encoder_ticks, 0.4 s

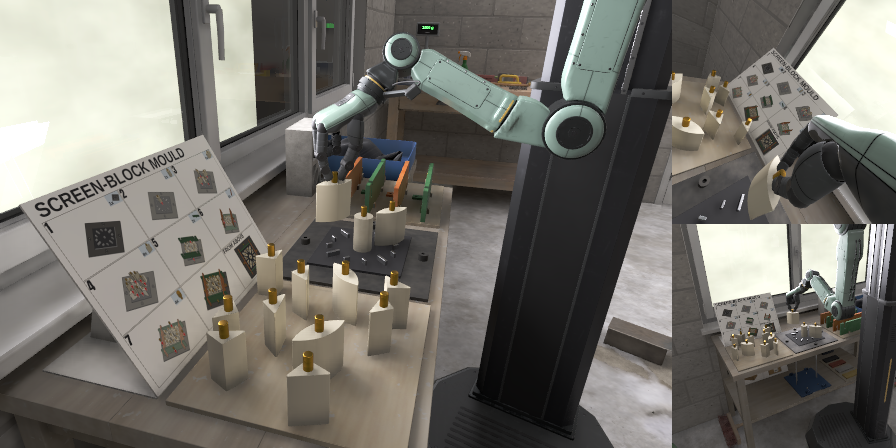R joints 78 -2 118 22 -82 -32, 268 -413 202, 4 -4 -100, 74 -67 6, 0, tips 19 42 148, 22 68 150, 8 54 76, -14 51 68. Torso joints 765. Base. Camera 1012 54 466, -78 -48 -40, -53 84 2
2931,2020,3391,2304,1119,1683,0,19,42,148,22,68,150,8,54,76,-14,51,68,765,0,0,2048

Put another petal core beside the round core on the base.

2921,2011,3372,2287,1149,1694,0,21,58,143,24,53,144,8,54,76,-13,50,68,765,0,0,2048
